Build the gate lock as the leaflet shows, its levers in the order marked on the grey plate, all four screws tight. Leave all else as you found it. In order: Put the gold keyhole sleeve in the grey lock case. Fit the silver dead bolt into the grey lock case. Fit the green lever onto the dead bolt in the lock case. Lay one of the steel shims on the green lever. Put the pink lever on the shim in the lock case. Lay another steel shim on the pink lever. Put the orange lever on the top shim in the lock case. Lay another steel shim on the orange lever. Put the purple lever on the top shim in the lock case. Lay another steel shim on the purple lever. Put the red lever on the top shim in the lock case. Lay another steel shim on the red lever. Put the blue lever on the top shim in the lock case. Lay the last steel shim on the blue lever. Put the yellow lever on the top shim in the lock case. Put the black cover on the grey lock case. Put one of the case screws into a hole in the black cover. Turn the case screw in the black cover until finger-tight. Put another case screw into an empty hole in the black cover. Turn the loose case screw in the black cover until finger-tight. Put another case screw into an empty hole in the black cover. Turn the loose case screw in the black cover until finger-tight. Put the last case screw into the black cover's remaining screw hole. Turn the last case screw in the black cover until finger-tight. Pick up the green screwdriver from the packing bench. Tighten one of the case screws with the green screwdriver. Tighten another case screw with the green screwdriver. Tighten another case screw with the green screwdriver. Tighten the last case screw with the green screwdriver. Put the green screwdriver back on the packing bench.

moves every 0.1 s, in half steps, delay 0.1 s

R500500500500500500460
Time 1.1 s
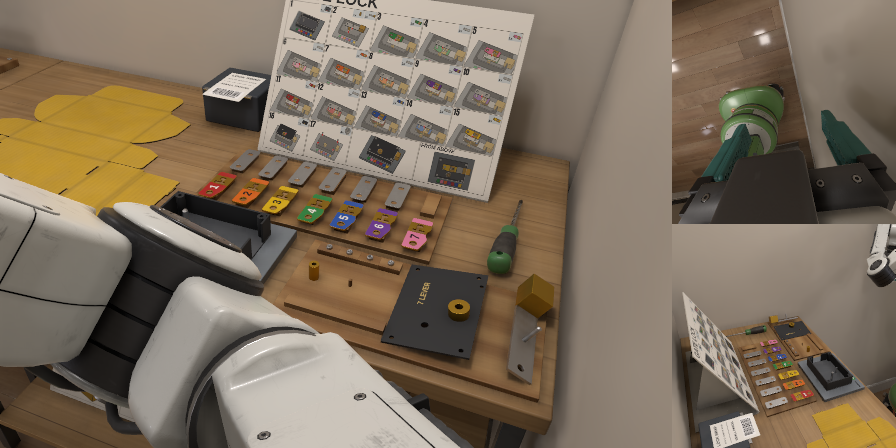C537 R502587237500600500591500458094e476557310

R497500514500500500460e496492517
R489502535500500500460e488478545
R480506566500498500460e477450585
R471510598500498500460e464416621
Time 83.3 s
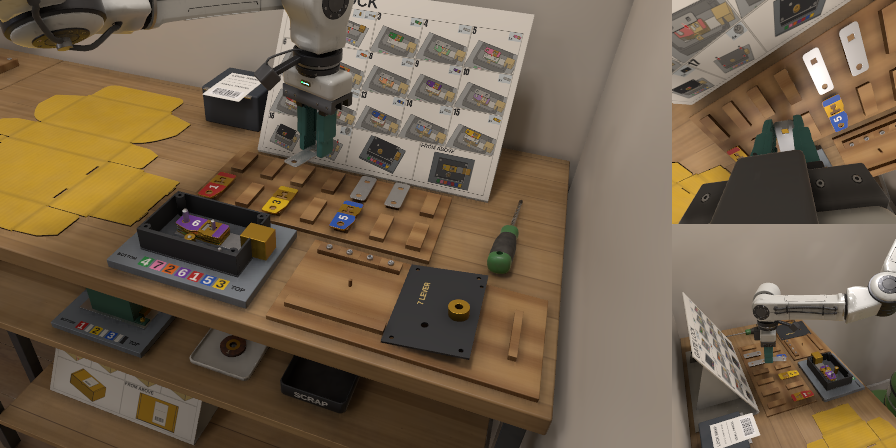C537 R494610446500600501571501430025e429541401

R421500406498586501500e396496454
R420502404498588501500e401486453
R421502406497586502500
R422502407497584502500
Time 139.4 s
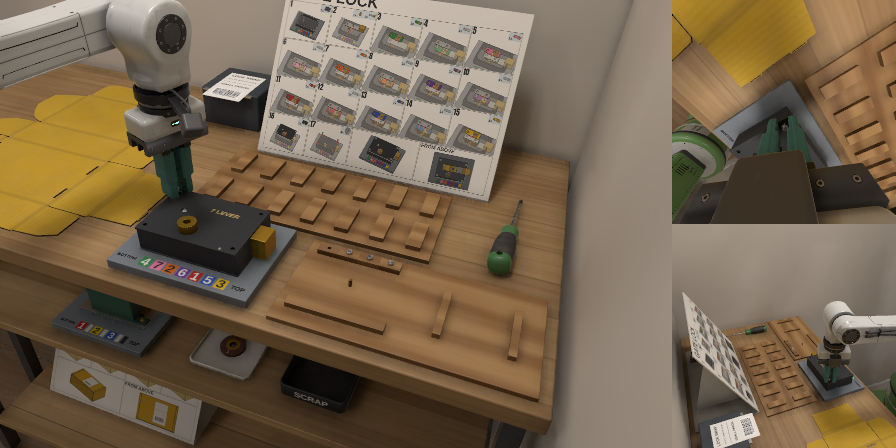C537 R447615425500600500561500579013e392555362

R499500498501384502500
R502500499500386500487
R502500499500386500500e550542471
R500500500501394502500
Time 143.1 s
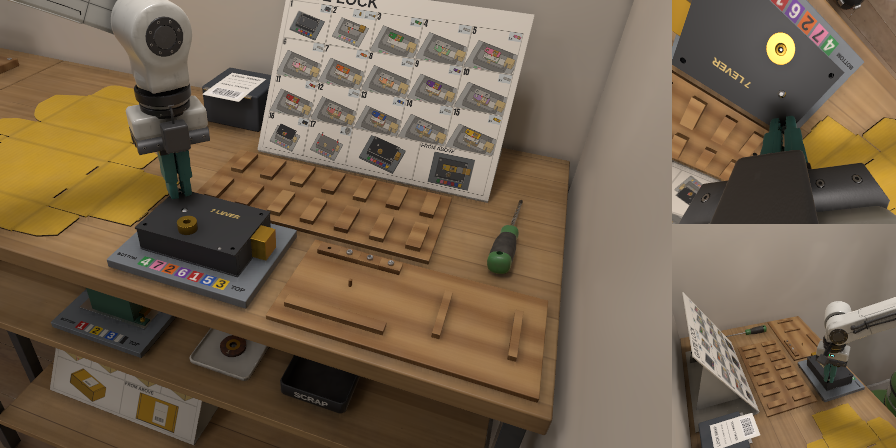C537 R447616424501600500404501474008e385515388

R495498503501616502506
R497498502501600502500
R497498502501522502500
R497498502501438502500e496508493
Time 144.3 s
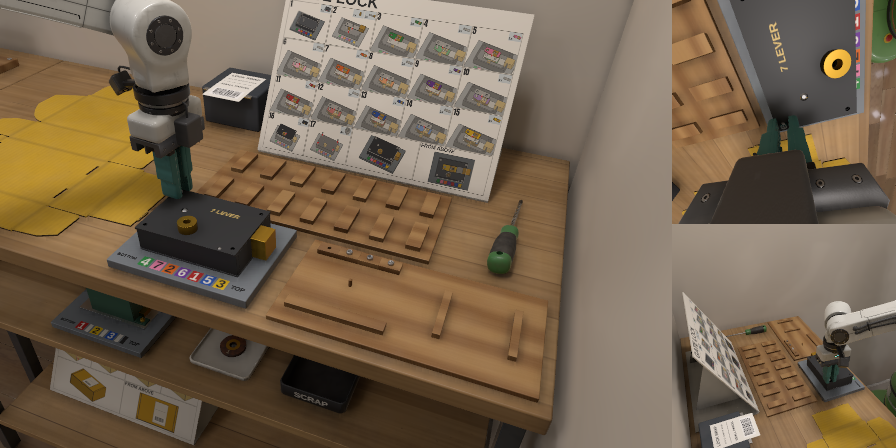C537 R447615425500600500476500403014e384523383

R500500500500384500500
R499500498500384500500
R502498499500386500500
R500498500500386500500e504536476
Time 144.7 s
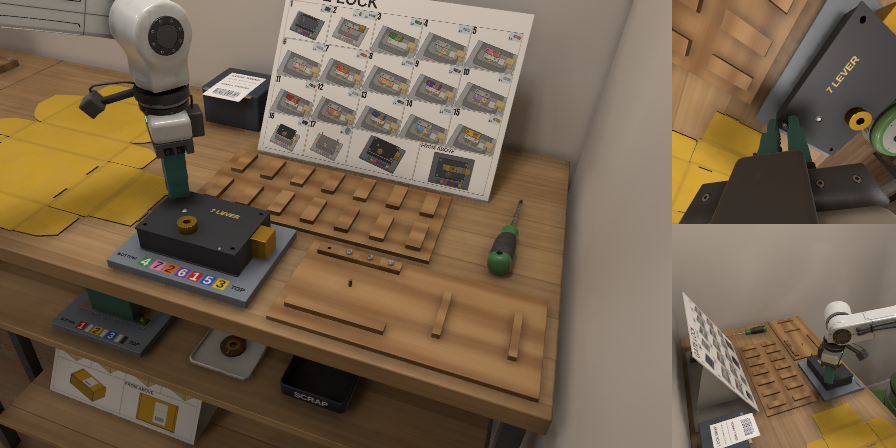C537 R447616425500600500548500412014e384530379

R500500500500386500500
R499500498500384500500
R502500499500384500500
R500500500498386501500e515546472
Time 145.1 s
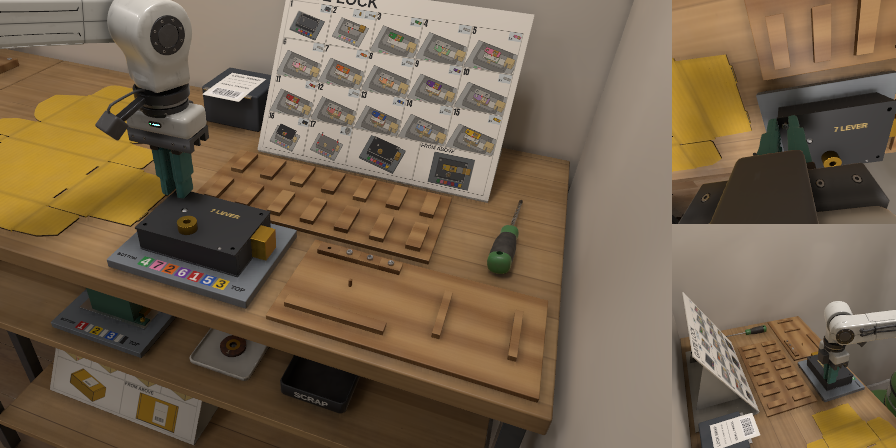C537 R447615425500600500599500487014e386541370

R500500500498386501500
R500500500501386502500
R502500499501386502500e525548468
R500500500500386500500
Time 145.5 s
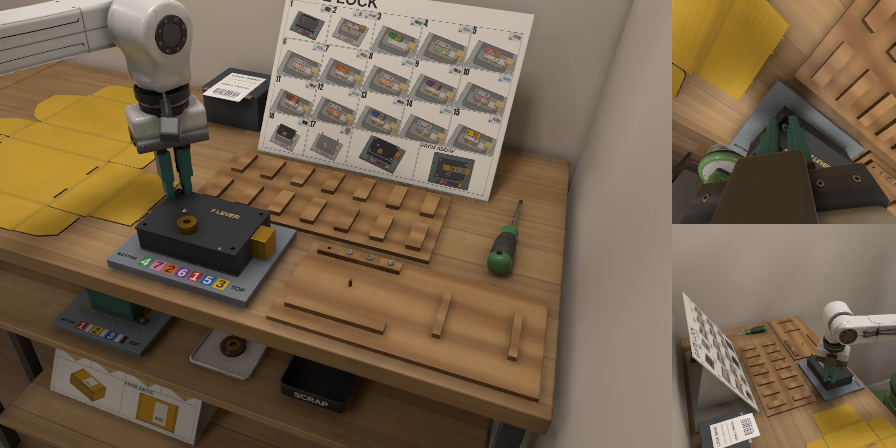C537 R447616425500600500582500557014e389549366

R500498500500384500500
R502498499500384500500e537546468
R500500500500386500500
R500500500501386502486
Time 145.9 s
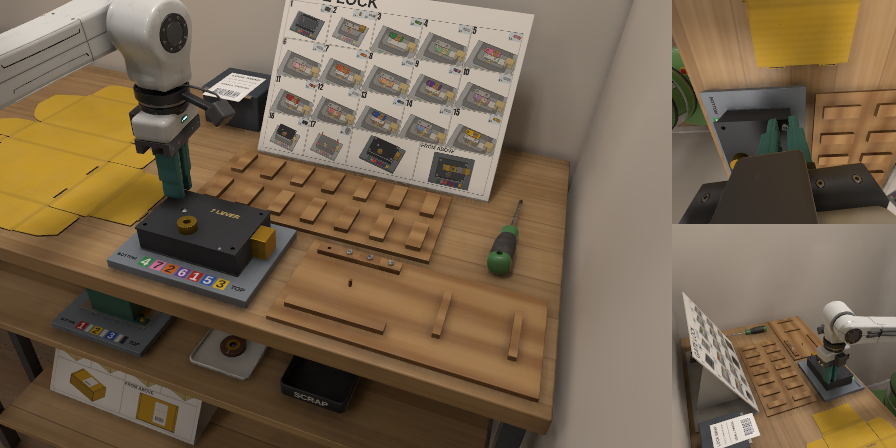C537 R447615425500600500512500599014e396559359

R500500500501386502500e550546471
R500500500500394500500
R499500498500432500500
hold
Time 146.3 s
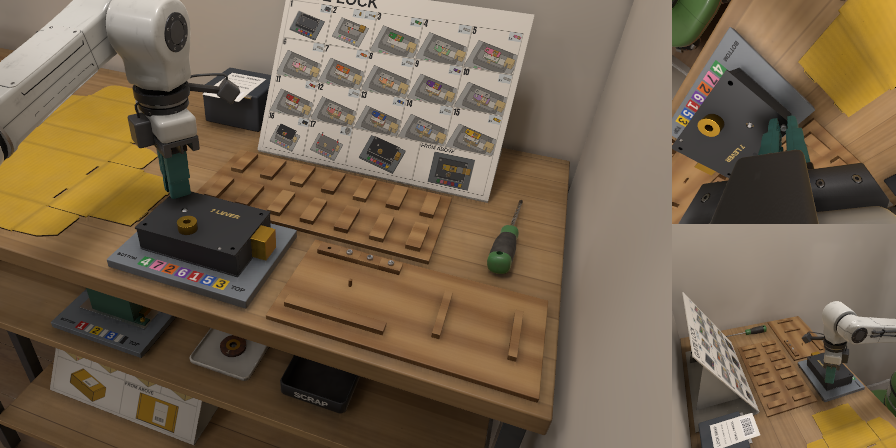C537 R447615424501600500437501577008e408570352

hold
hold
R498500501500500500500
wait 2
R499500503501546502500e472478515
R499500503501594502500
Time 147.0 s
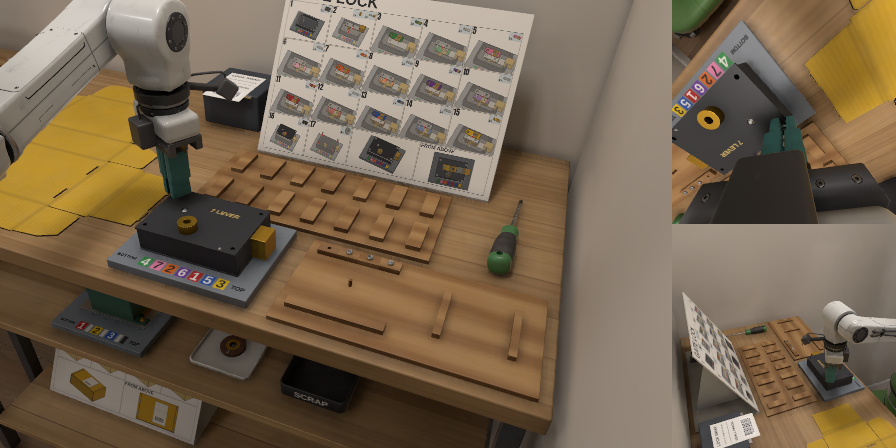C537 R447615424501600500435501576007e408570352

R498500501500614500500e444452532
R500500500500616500500
R500500500500616500500e451450535
R500500500500618500500
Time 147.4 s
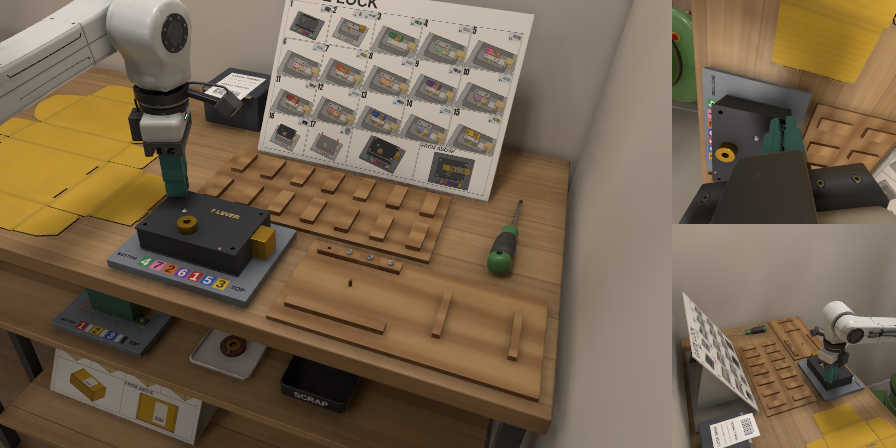C537 R447615425500600500514500599007e396559359

R499500498500618500500
R499500498500616500500e467446534
R499500498500616500500
R499500498499616503500
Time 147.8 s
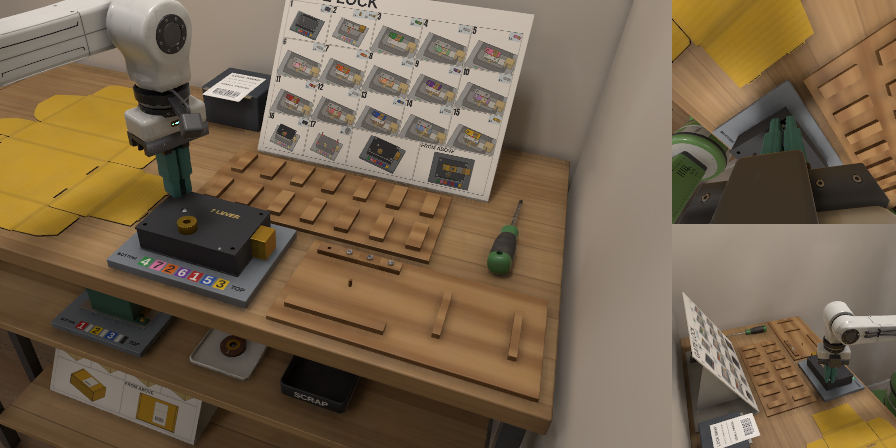C537 R447615425501600500577499564007e390551364

R498500497499616503500e478448537
R498500497500616500500
R498500497498616501500
R496500498499616503500e489448535
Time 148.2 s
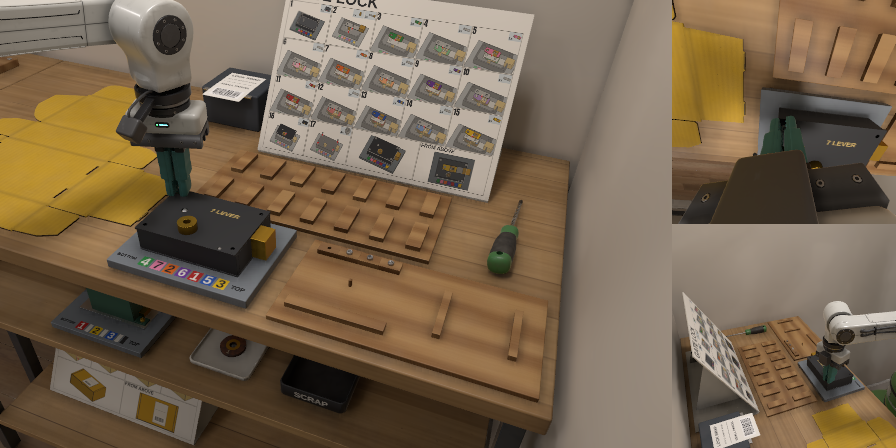C537 R447616425501600500599499486007e385541371

R496500498499616503500
R495500496501616502500
R495500496501616502500
R494500499499616503500e498452532
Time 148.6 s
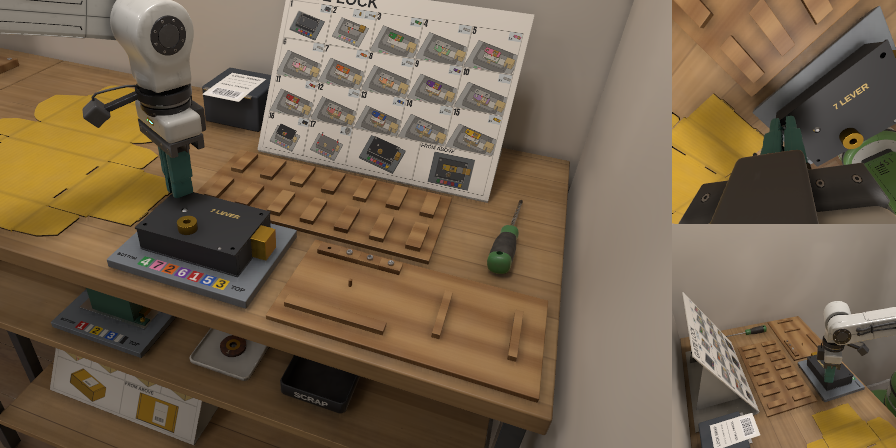C537 R448616425501600501547500412007e383529379

R494498499499616503500
R494498499499616503500
R493498500501616502500
R493498500501616502500e506460525
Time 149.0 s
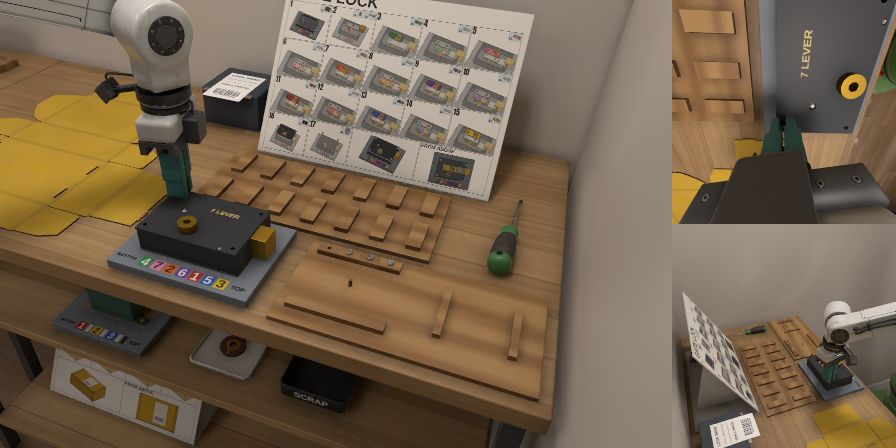C537 R448616424501600500475500403007e384523383

R494498501501616502500
R494498501501616502500
R494498501501616502500
R495498503501616502510e510464524
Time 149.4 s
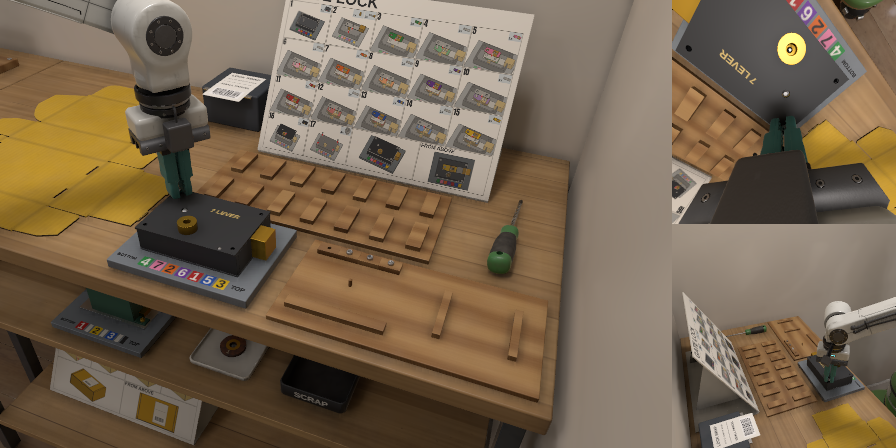C537 R447616424501600499411501454007e385516388

R497498502503616501506
R497498502503602501500
R497498502501524502500
R497498502501438502500e497506495
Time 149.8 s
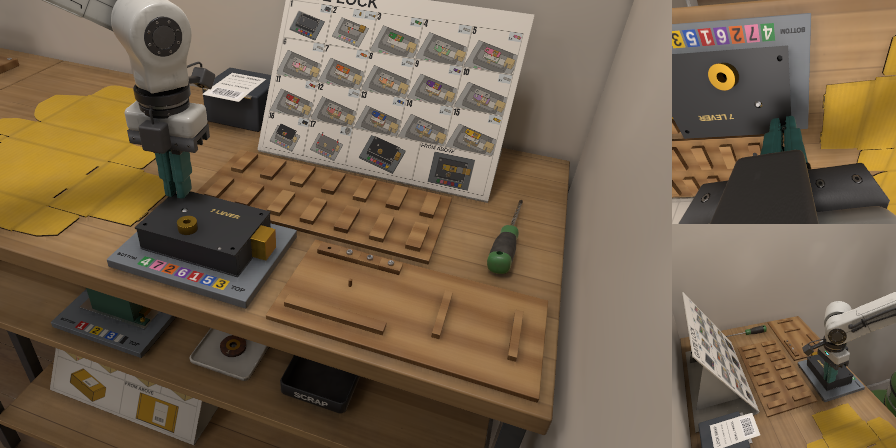C537 R447616424501600500405501532008e387510391

R500500500500394500500
R500500500500386500500
R499500498500386500500
R502500499501386502500
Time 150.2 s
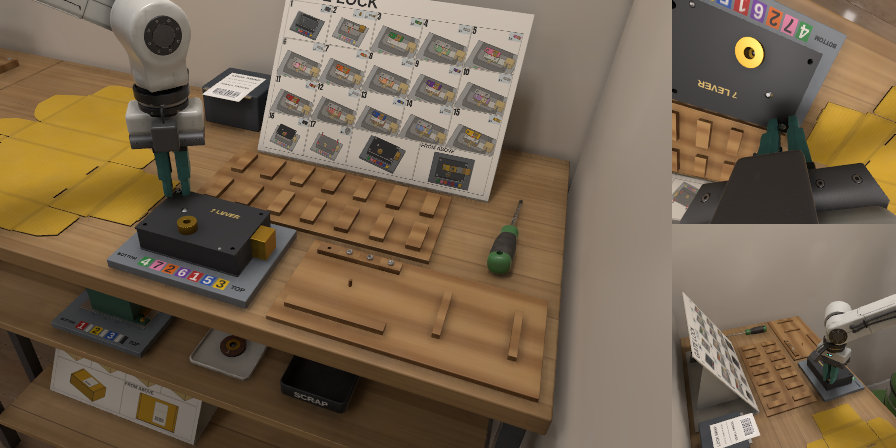C537 R447615425500600500404500472013e385514389

R502500499500384500500e494526483
R500500500500384500500
R498498501500386500500
R500500500500386500500
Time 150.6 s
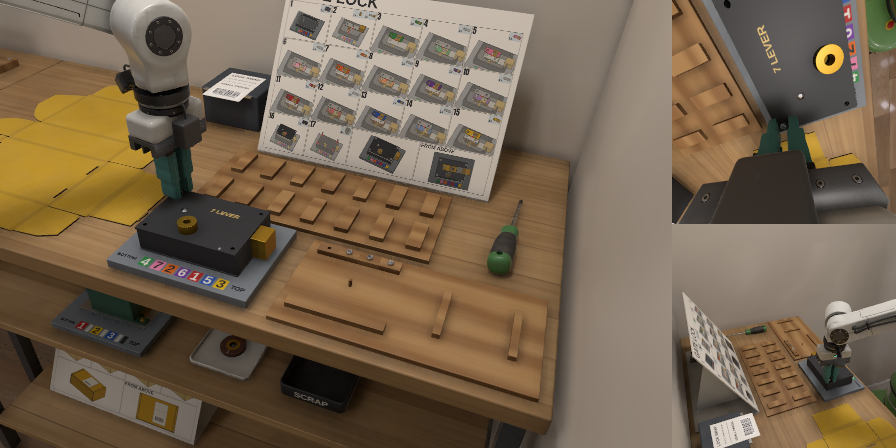C537 R447615425500600500457500410013e384520385

R500500500500386500500
R502500499498384501500e501536478
R502500499498384501500
R500500500500386500500
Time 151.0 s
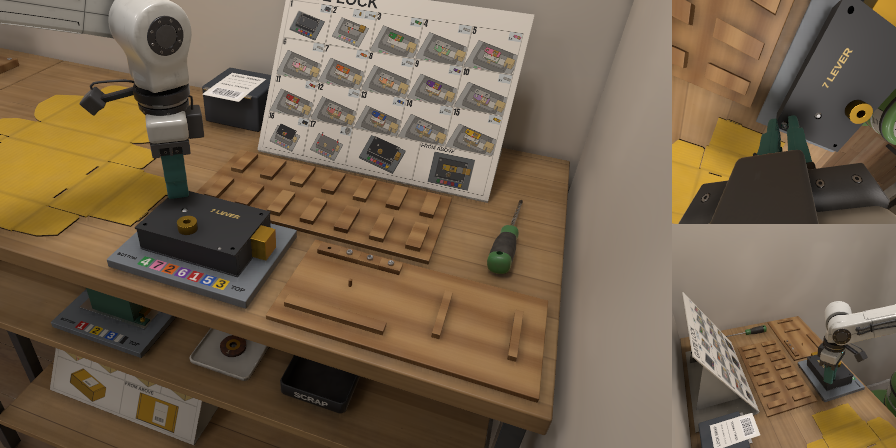C537 R447615425500600500538500408013e384529379

R500498500500386500500
R500498500500386500500e508542471
R500500500501386502500
R500500500501384502500
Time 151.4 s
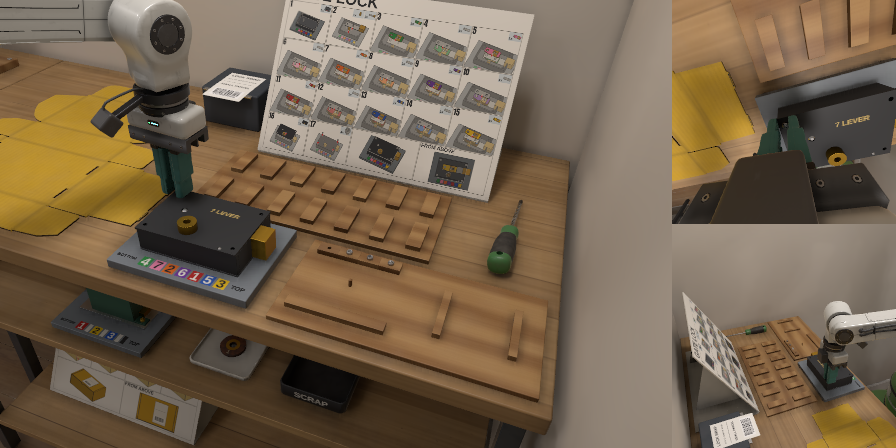C537 R447615425500600500594499466013e385538373

R502500499500384500500e517546471
R500500500500386500500
R500500500500386500500
R502500499500386500500
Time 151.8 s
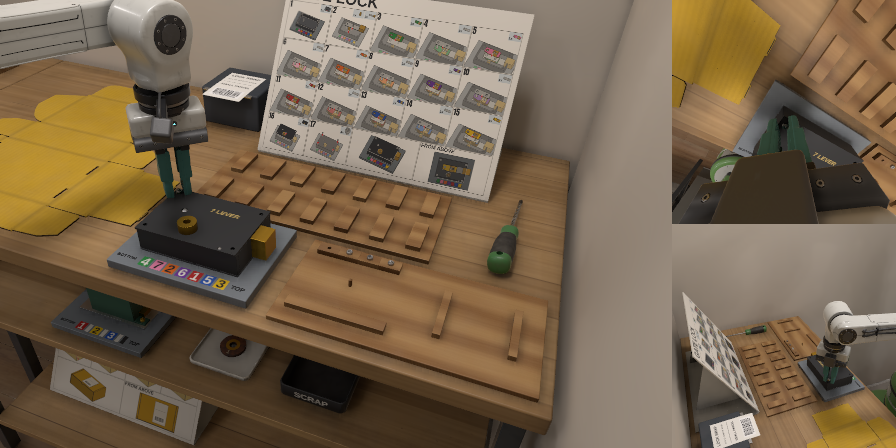C537 R447615425500600500582500557013e390551365

R499500498500386500500e530546469
R500500500500386500500
R500500500500386500500
R502500499500386500487e545546470
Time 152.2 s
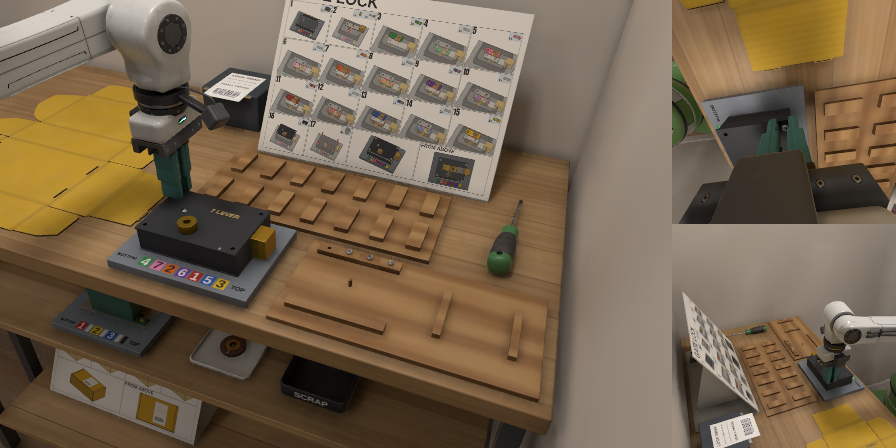C537 R447615425500600500523500597013e395558359

R500498500499386503500
R500498500499392503500
R502500499500432500500e532526483
R498500501502474499500
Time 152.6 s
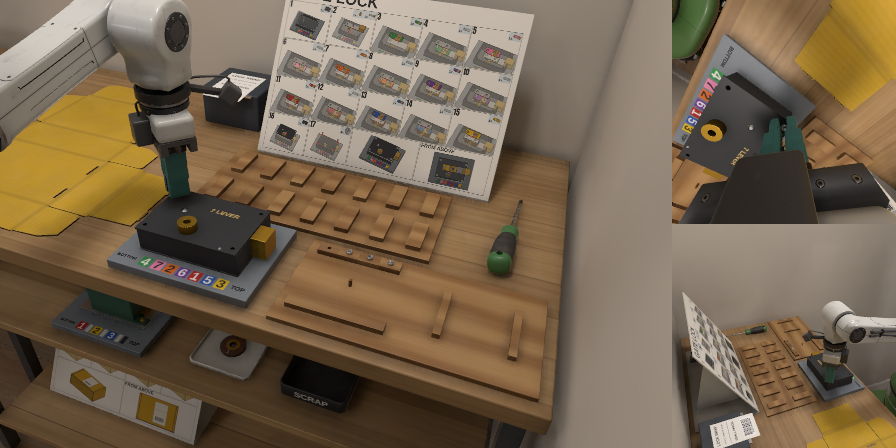C537 R447615424500600499439500579008e407569353

hold
hold
hold
hold
R499500503501548502500
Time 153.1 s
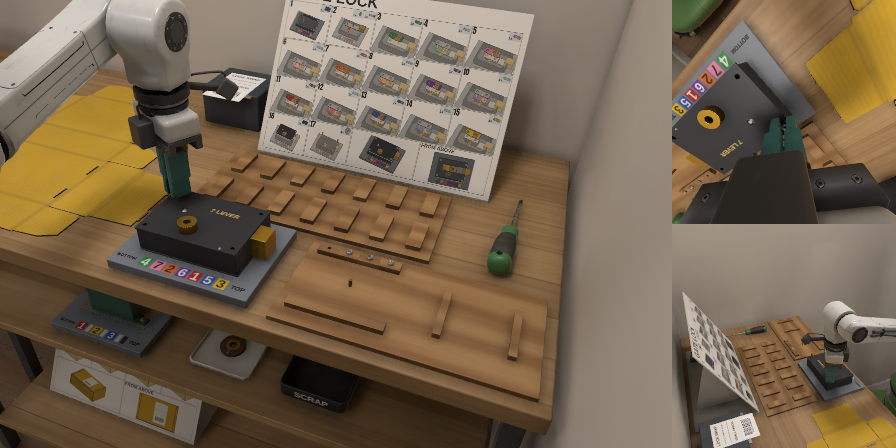C537 R447615424501600500435501576007e407569352

R499500503501596502500e453462527
R498500501500616500500
R500500500500616500500e448448534
R500500500500618500500
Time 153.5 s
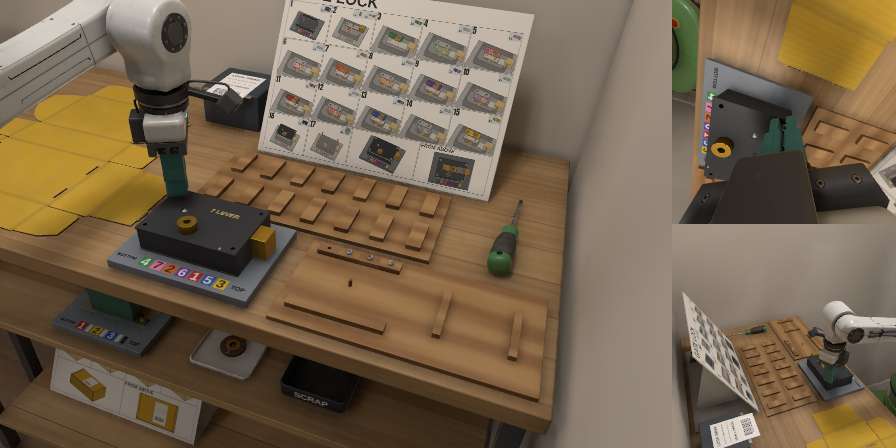C537 R447615425500600500503500600007e397561358

R500500500500618500500
R499500498500618500500e463446535
R499500498500616500500
R499500498500616500500
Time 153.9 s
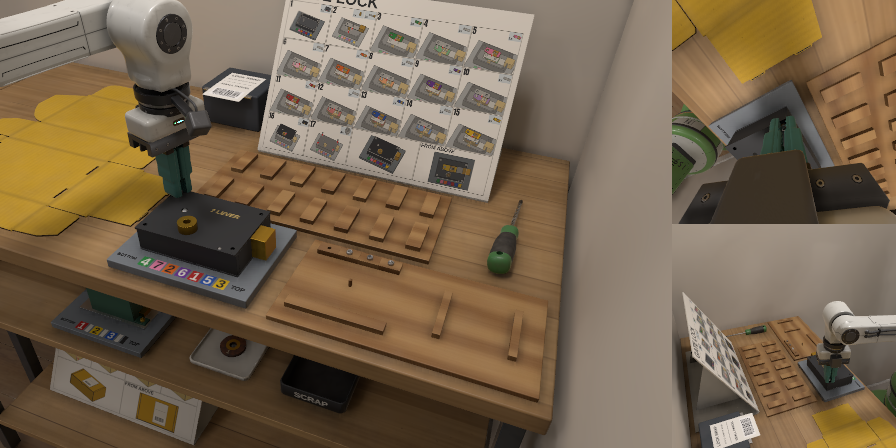C537 R447615425501600500577499564007e390550365

R499500498501616502500e475448536
R498500497499616503500
R498500497499616503500
R498500497498616501500
